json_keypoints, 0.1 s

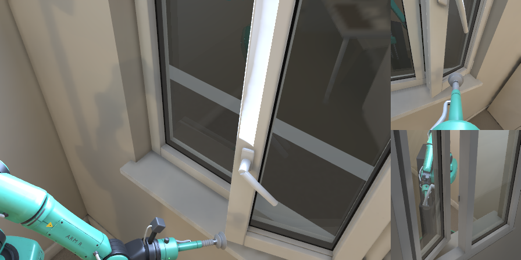R 34 -592 1290, 22 -93 -28, -93 -29 24, 40. Camera -402 -476 2130, 70 -7 -71, -10 -99 1
{"arm": {"points": [7.7, -479.9, 1324.1, 61.7, -583.3, 1282.8, 6.0, -600.6, 1297.1]}}

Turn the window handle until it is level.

{"arm": {"points": [-10.4, -502.6, 1354.3, 53.2, -606.1, 1331.3, -3.0, -625.2, 1340.0]}}
